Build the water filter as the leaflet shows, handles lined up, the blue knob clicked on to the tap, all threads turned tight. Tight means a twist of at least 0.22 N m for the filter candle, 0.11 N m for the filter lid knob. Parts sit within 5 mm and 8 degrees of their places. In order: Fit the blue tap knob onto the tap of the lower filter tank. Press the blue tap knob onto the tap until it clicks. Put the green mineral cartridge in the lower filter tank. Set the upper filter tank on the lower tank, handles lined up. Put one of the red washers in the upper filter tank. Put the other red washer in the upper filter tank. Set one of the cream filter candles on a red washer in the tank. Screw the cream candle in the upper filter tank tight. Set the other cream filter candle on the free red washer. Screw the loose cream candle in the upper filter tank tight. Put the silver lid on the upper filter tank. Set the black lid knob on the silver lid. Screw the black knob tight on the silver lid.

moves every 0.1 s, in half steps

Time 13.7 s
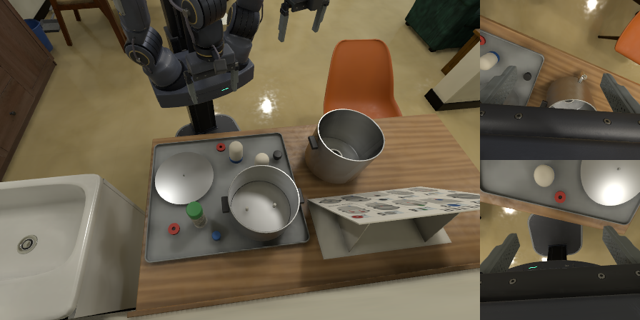C560 R485615370500600500409500457110e429541423 L547597415500600500590500543110e533543492

R497498501 L497498501
B504499495
B513498482
B526495464
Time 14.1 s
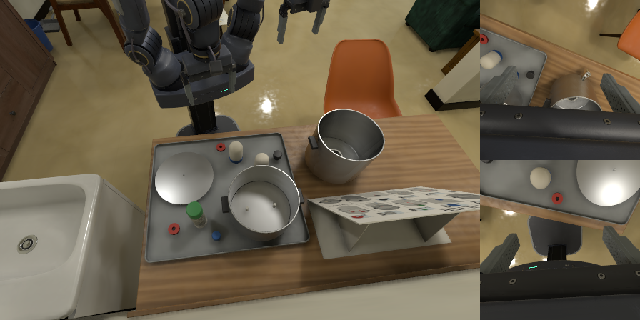C560 R482614367500600500408500460110e428541422 L546596409500600499592500540110e534543488

B538493448
B546491437
B550490432
R497500501 B548489434
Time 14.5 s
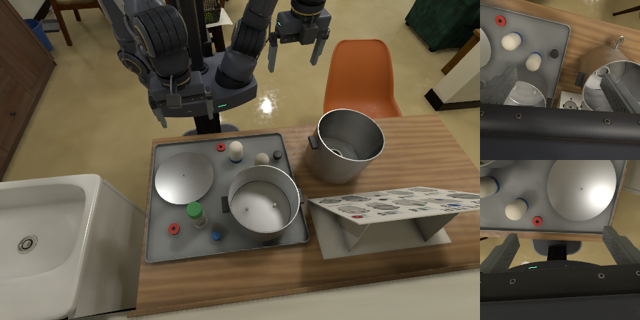C560 R466615343500600500403500478110e423541409 L536597374500600500597500523110e539543457

B543491441
B534493453
B521496470
B509498486
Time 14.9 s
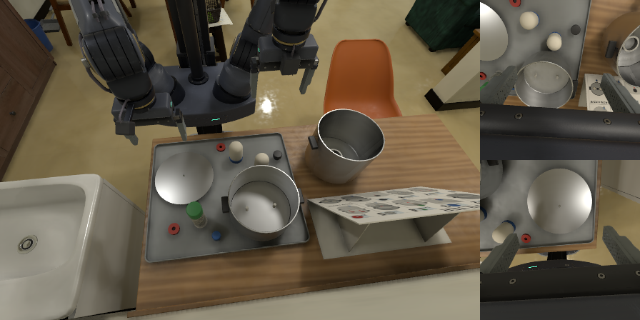C560 R452615331500600500401500490110e417541400 L525597352500600500599500511110e538543431

hold
hold
hold
hold
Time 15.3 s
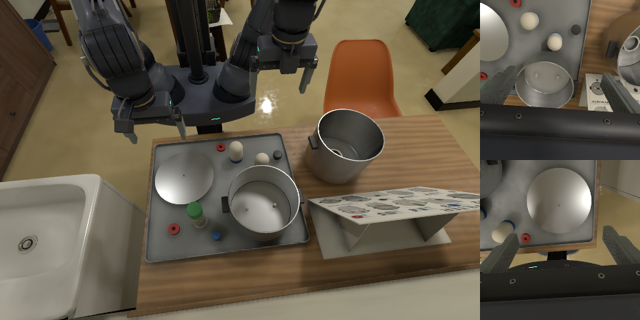C560 R452615331500600500401500490110e417541400 L526597353500600500599500511110e538543430

hold
hold
R495498502 L498500499500500500496
R475498503 L495510479
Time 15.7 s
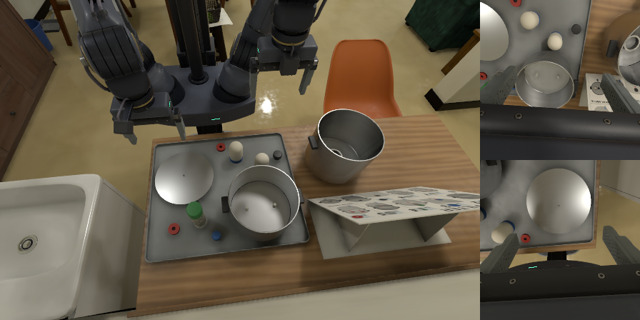C560 R451615331500600500401500489110e417541399 L526597352500600500599500511110e538543430

R452500503 L492524454502500501487
R426500504 L486540426504500500500
R408500505 L480550407504500500488
R401498507 L474556396504502500500
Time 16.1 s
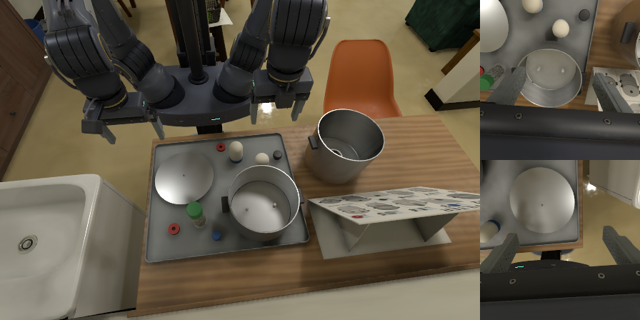C560 R436615332500600500401500490110e408540402 L522606335500600503599500511088e535544414

R398498508 L469560392504502501491
R398498508 L464562394504500501500
R398498508 L457564394504500500490
R401498507 L448562401504500500500
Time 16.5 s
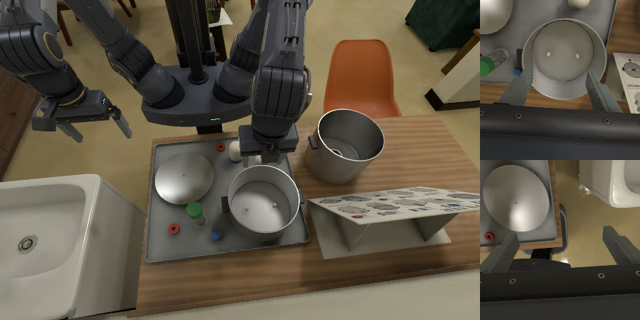C560 R415615333500600500401500490110e397540407 L515619313500600508599500510069e528552389

R399500506 L438564405504502501491
R403500508 L425562416504502501500
R409498508 L415564425504500501493
R427498506 L413572437504500500500
